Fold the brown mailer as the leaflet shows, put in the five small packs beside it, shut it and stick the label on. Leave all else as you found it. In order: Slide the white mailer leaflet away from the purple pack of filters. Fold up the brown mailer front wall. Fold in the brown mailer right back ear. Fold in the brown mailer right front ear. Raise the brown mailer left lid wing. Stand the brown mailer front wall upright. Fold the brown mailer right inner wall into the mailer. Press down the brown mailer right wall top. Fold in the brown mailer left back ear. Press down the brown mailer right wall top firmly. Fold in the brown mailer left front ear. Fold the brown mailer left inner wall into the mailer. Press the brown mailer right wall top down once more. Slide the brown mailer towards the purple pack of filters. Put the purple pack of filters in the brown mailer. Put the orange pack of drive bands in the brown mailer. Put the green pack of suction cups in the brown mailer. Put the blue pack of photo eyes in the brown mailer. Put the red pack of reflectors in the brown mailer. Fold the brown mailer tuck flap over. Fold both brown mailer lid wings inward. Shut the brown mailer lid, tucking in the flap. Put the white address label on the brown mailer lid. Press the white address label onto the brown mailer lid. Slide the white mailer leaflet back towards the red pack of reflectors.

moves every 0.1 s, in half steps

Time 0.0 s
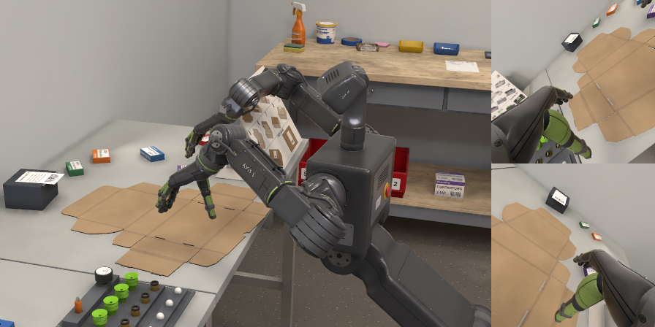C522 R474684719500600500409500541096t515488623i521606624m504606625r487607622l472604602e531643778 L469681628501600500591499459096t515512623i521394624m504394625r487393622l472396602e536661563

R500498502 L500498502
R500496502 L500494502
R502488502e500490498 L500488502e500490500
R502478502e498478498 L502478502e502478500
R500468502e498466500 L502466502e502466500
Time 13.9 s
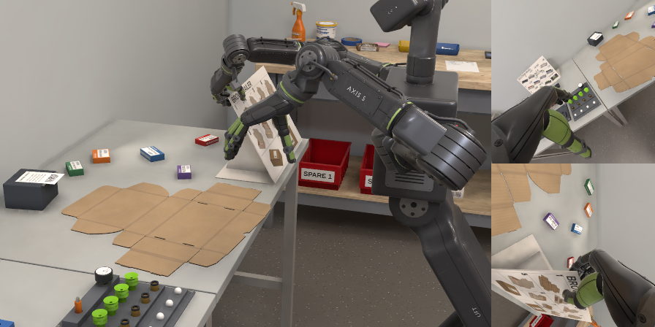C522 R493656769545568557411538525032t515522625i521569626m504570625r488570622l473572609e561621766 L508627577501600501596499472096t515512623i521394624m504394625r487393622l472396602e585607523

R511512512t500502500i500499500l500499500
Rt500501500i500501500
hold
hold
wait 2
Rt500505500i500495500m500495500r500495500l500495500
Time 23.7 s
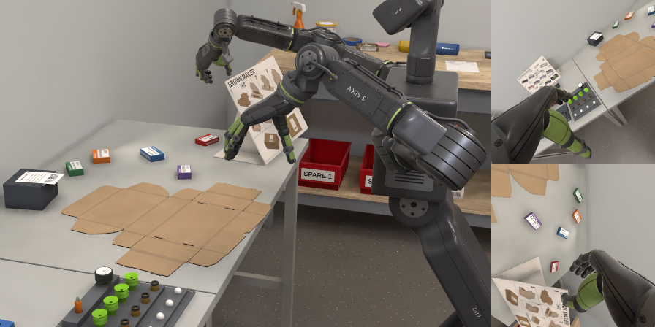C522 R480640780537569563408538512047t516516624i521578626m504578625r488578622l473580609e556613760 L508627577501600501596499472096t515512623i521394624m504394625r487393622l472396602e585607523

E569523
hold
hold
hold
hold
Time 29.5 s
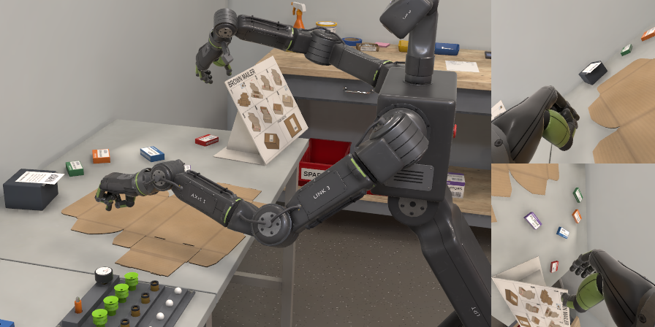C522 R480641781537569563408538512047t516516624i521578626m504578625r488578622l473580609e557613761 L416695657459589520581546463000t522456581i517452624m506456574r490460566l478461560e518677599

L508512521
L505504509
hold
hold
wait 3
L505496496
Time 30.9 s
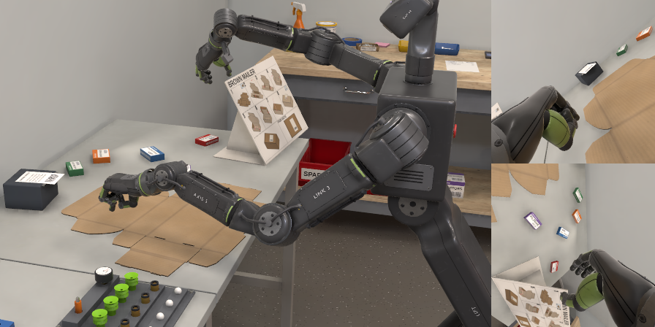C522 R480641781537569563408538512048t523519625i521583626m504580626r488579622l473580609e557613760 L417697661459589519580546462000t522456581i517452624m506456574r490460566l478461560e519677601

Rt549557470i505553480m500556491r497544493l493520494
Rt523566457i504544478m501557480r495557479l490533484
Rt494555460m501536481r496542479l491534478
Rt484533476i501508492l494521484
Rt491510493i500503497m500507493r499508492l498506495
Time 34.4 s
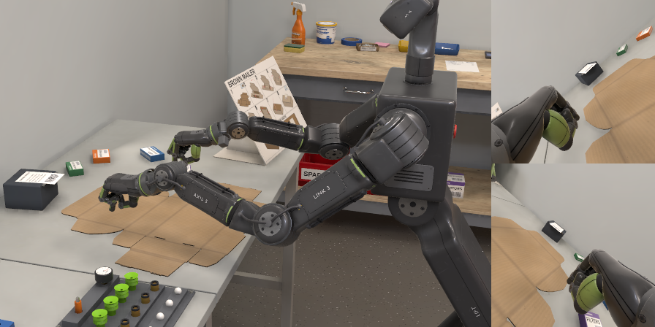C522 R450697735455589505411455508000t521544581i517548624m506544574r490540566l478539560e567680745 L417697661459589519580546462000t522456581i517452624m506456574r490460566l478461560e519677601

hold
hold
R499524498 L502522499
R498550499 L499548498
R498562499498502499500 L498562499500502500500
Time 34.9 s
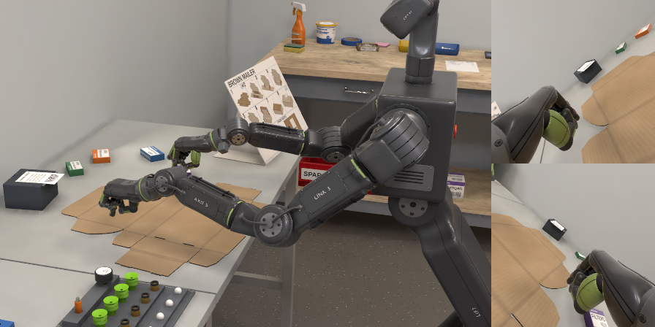C522 R449703735455589505411455508000t521544581i517548624m506544574r490540566l478539560e568682744 L417702661459589519581545462000t522456581i517452624m506456574r490460566l478461560e520678601

R498560499 L498558501
R498550501500500500500 L500550500500500500500
R500538500 L500536500
R502520499 L502518499
hold
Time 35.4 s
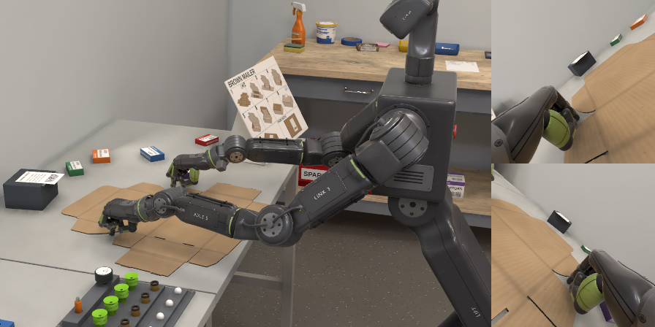C522 R448715735455589504411455509000t521544581i517548624m506544574r490540566l478539560e568684740 L416714661459589520580545462000t522456581i517452624m506456574r490460566l478461560e520679603

hold
hold
L502498499
R502500499 L502500499
Ri500499500 L502500499
R502500499 L502500499
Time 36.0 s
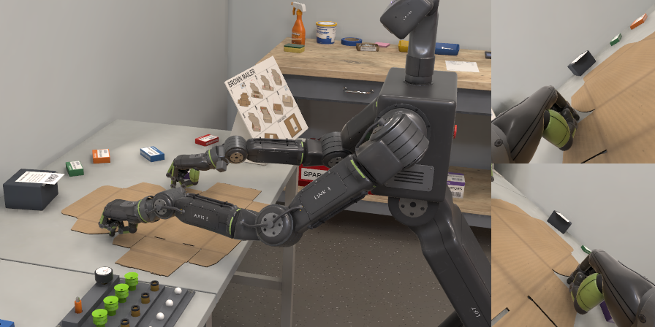C522 R449715735455589504411455509000t521544581i517548625m506544574r490540566l478539560e568684740 L416715661459589520580545462000t522456581i517452624m506456574r490460566l478461560e520679604

R502502499 L502500499
L502500499
L502500499
Ri500501500
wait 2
R507502496i500502501 L507502496i500499500
R517502493 L517502493
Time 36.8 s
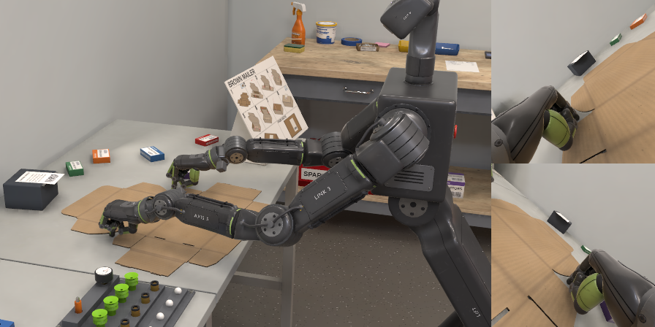C522 R449715735455589504411455509000t521544580i517547624m506544574r490540566l478539560e568685740 L416715661459589520580545462000t522456581i517452625m506456574r490460566l478461560e521680604

R522502491502500499500i499502501 L524502491
R521502492i500499500 L526502488i499498501
R521502492i500497499 L531504485
R526504490 L540504482
R533504486i501496499 L555506475i500501500
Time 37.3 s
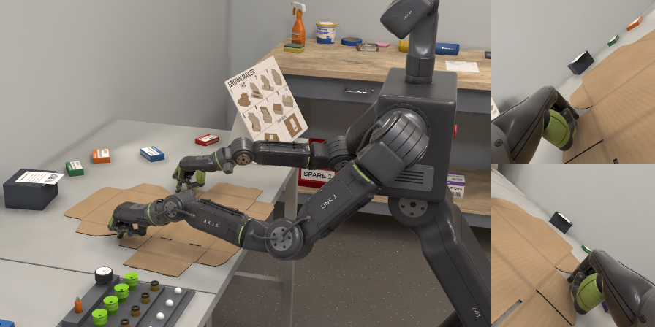C522 R454715733455589505411454509000t521544580i517551625m506544574r490540566l478539560e573688740 L424715658459589520580546462000t522456581i517449625m506456574r490460566l478461560e527686598

R540504482 L566506470
R544506479i501495498 L574508468i501504499
R546508478 L576510467i501504499
R542508481 L571510471i501505498
R542508486i500496499 L562512475i501506498
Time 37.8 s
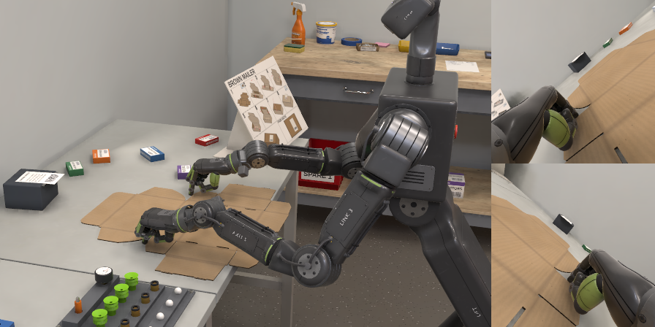C522 R463715728454589505412454509000t521544580i517551625m506544574r490540566l478539560e582693740 L440716651458589520580547462000t522456581i517446626m506456574r490460566l478461560e541696587

R536510489i500495499 L547512484
R527508494i501494498 L533512490i501510497
R518506497i501492497 L519510494i501511497
Ri501492497 Li502513496
Ri501490497
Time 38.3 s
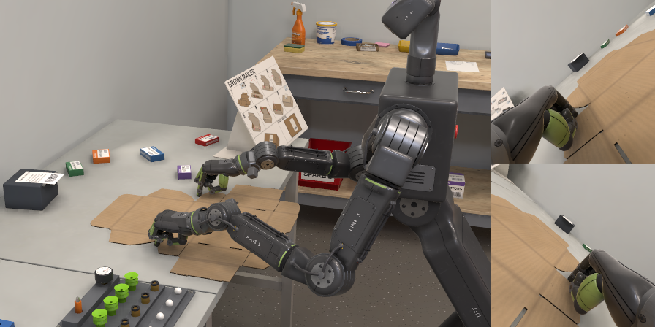C522 R470716726454589505412454509000t521544580i516553626m506544574r490540566l478539560e587695740 L449716648458588520580547462000t522456581i516444627m506456574r490460566l478461560e547698583

Ri502489497 Li502513496
Li502513496
R506508498i502488496 L510510497i502513496
R510506497i502487495 L513510496i503515495
R513506496 L515508495i503515494
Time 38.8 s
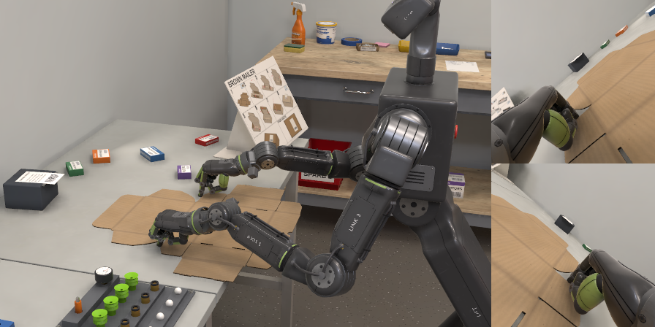C522 R470715726454589505412454509000t521544580i517548625m506544574r490540566l478539560e587695740 L449715648458588520580547462000t522456581i517450625m506456574r490460566l478461560e547698583

R516506497i502489496 L515508495i502514494
R514508498 L513510496
Ri501493497 Li501510495
Ri501492497 Li502510495
Ri501495498 Li502510496
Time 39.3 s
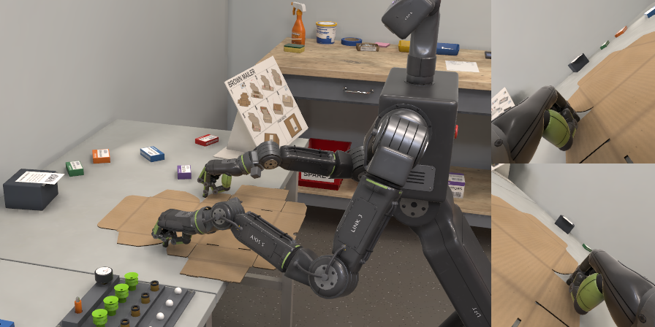C522 R472715726454589504412454509000t521543580i518544623m506544574r490540566l478539560e589695740 L451715648458588520580547462000t522456581i518456623m506456574r490460566l478461560e548698582

Li502509496
R496492501i501494498 L498496499i501508497
R483464505i501495498 L484468503i501505498
R492452494504492499500i500498499 L476452503504496493500i500502499
R526468469510480497500i499504501 L484460494513490481500i499500500
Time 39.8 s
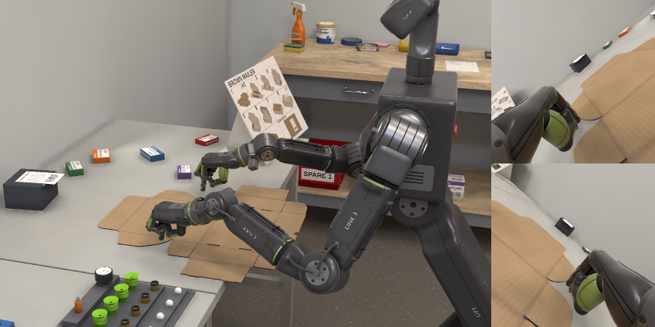C522 R471709725456589505411455504000t521543581i518543623m506544574r490540566l478539560e586693742 L447709648462590521583543464000t521457581i518458622m506456574r490460566l478461560e544697583

R554486451515470494500i499505502 L495474489520486475500i499498501
R563492444517466493500i499505502 L498478488521484473500
R561494444517468493500 L497480488521484473500i500498501
R559496445515468494500 L492482488521486473500i500498501
R559496445514466492500 L492484486521486471500i500498501
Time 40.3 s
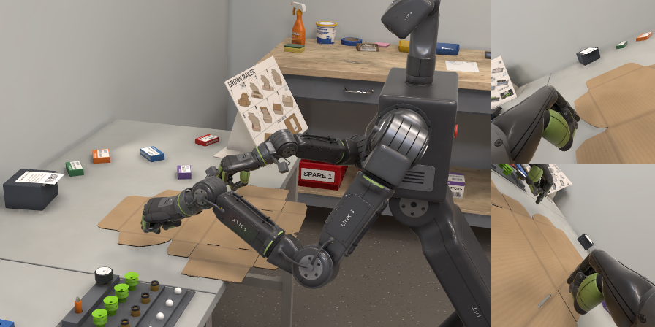C522 R487708710459591506412463471000t521544580i517548625m506544574r490540566l478539560e592689751 L447704646482592536595525484000t521457581i518455624m506456574r490460566l478461560e539694587

R559494445516466491500 L494484487519484472500i499498501
R561494444517466493500 L496484487519484473500i499498501
R561494444515466494500 L496482487521484473500
R559494445514468492500 L496484487521486473500
R561494444516468491500 L494484487521486473500
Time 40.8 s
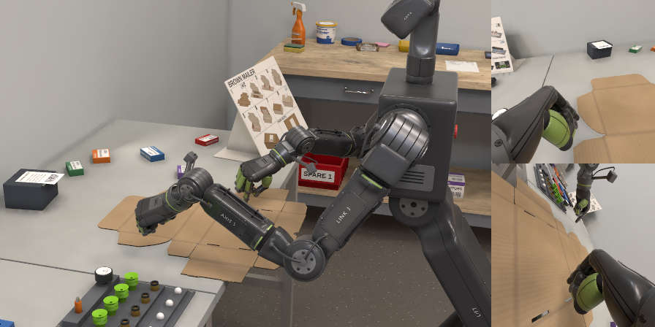C522 R504707696464593508424475440000t521544580i517548625m506544574r490540566l478539560e594685757 L446700643499586552600501500000t521456581i517452624m506456574r490460566l478461560e534692590

R561494444517468493500 L494484487519484472500
R558494443515466494500 L496482487519484471500
R559496445514468492500 L496484487519486473500
R561494444516468491500 L496486487521486473500
R561494444516466491500 L496486487521484473500
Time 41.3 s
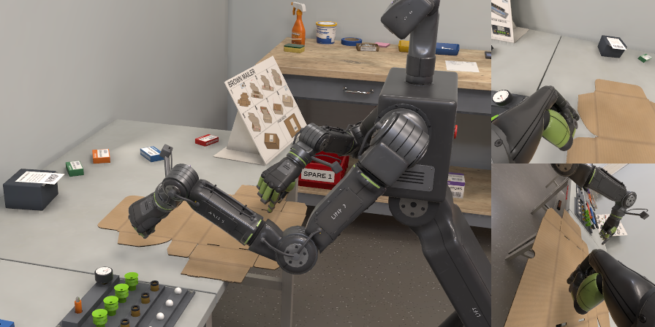C522 R520706681467594511445491417000t521544580i517548625m506544574r490540566l478539560e589683757 L444696640512572568596473512000t521456581i517452624m506456574r490460566l478461560e529688593

R559494445515468494500 L496486487519484473500
R546496457511476495500 L497484488519486471500
R523498479505488496500 L498484488521486471500
L498486488521484473500
L498486488519484473500
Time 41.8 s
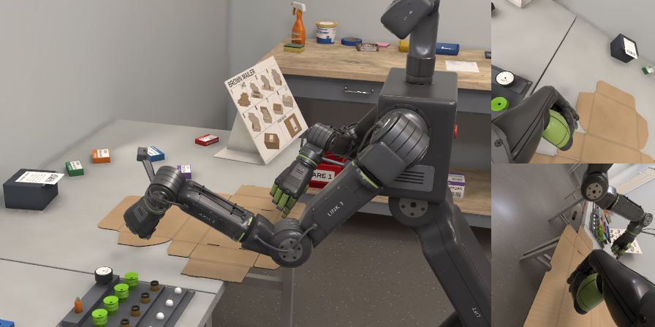C522 R528706674468594513458498409000t521544580i517548625m506544574r490540566l478539560e584684754 L443692637517553583583447517000t521456581i517452624m506456574r490460566l478461560e525685595

L499486490519486473500
L498484488519486473500
L498486488519486473500
L498486488521484473500
L499486490521484471500
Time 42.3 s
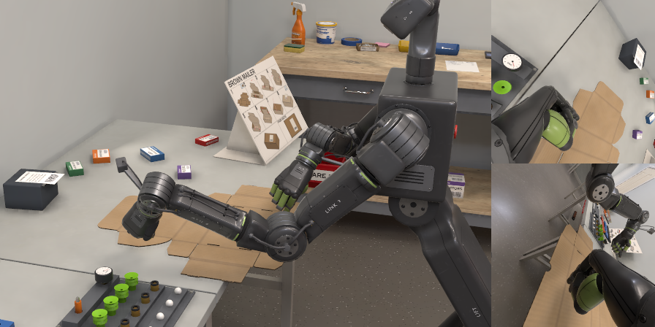C522 R528705674468594513458498409000t521544580i517548625m506544574r490540566l478539560e584684754 L442688634516531594564424515000t521456581i517452624m506456574r490460566l478461560e522682596

L499486490521486471500
R502498501 L500488492515490479500
L501494498507494489500
L502496499
hold
hold
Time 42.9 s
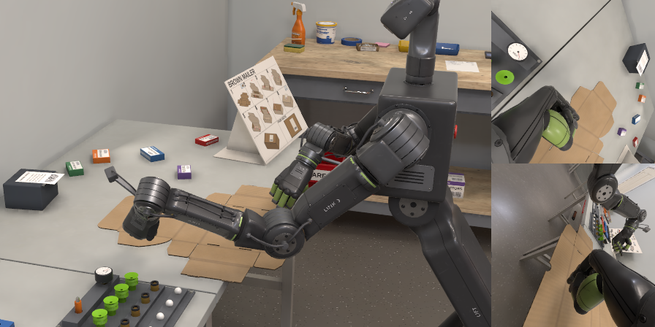C522 R528705674468594513458498409000t521544580i517548625m506544574r490540566l478539560e584684754 L442686633513521597552415511000t521456581i517452624m506456574r490460566l478461560e521680596

hold
L502498501
L503498503
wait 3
Lt499499502i500497501m500500501
Lt499500515i499483504m499499512r500501505l500500501
Lt497517537i500463504m498490532r499499524l501503514
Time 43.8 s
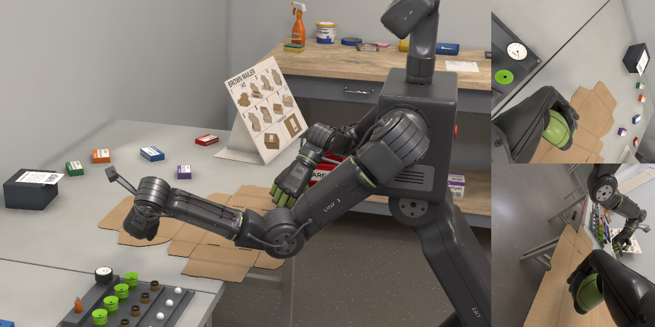C522 R528705674468594513458498409000t521544580i517548625m506544574r490540566l478539560e584684754 L442686633513521597552416511000t521456585i517447626m506457577r490460567l478461560e521680596

Lt495545540i502454500m498461546r498473550l499490538
Lt495551527i504460496m498441537r498446549l495457546
Lt497538507i504476495m500449517r499437528l493435527
Lt499519498r499458505l496446504
Lm500491499r500482498l500477495
